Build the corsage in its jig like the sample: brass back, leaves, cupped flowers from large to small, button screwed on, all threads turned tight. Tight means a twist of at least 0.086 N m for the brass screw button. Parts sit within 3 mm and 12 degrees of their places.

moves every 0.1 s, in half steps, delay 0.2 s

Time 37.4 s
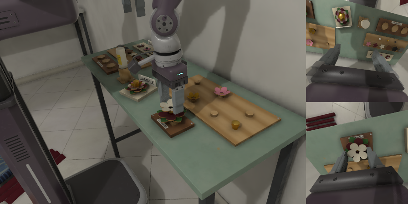C533 R504589385500600500448500585057e512462384 L478541463500600500448500585094e441425466

R498514501
R498510501
R498506501
hold
hold
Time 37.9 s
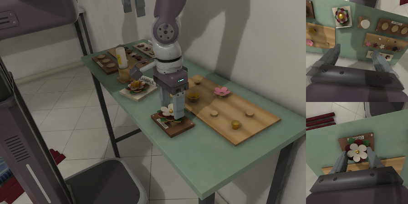C533 R504593385500600500448500585057e513466384 L478541463500600500448500585094e441425466

R496498500502500499511
hold
R498498501
hold
hold
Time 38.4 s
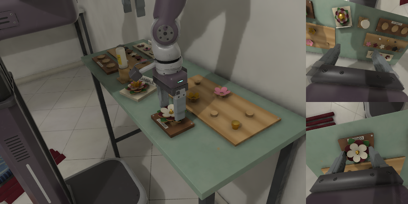C533 R503594385500600501448499585068e513467383 L478541463500600500448500585094e441425466

hold
R502478504
R511460510
R539466526
R567484543500498500494
R583494553498496501500
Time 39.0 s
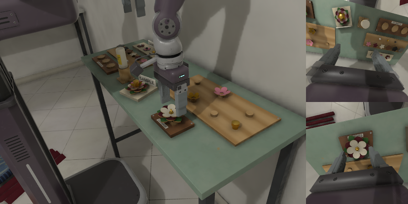C533 R505589386500600501448499585068e512462385 L478541463500600500448500585094e441425466

R585500552
R583500553499498498500
R581500554501496497500
R575504550
R568510545500498500500
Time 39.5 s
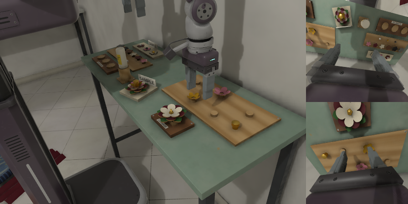C533 R527588400499600500446500584062e513462398 L478541463500600500448500585094e441425466

R555518536
R536520525
R517512512
R504502503501498497500
hold
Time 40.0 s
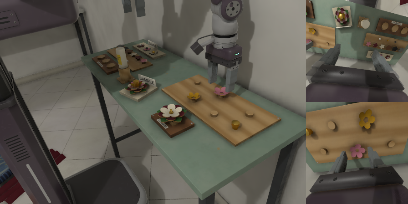C533 R543592412499600500445500583062e514471405 L478541463500600500448500585094e441425466

hold
R496506502
R497514504
R497516504
R496514502
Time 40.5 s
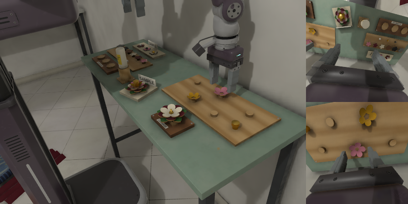C533 R544593412500600500444500583062e515472405 L477541463500600500448500585094e441425466

R496508500
R498504501
R498502501
hold
hold
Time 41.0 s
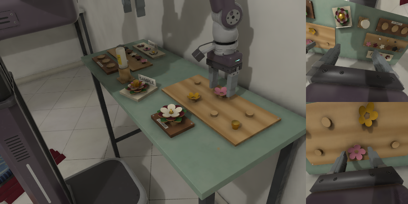C533 R544597412500600500444500583062e515476406 L478541463500600500448500585094e441425466

R496498500500498500488
hold
hold
hold
R498498501500500500496
